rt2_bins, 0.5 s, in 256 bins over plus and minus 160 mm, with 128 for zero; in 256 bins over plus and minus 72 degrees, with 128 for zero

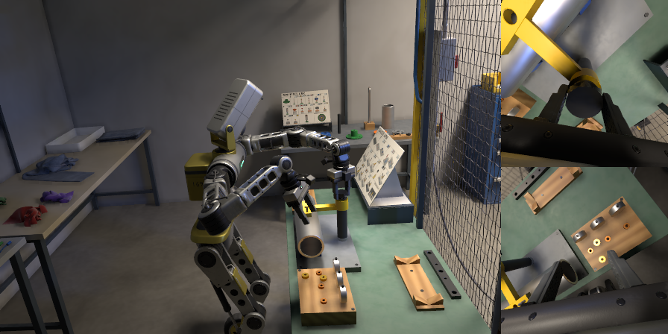R 393 -340 1099, 40 0 -91, -31 -94 -14, 68. L 527 -17 1020, 0 0 -100, 81 58 0, 51. Base. Camera 416 -1629 1775, -15 92 -35, 99 13 -10

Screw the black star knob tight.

0 128 128 128 128 128 128 97 128 128 128 128 129 23 168 128 128 128
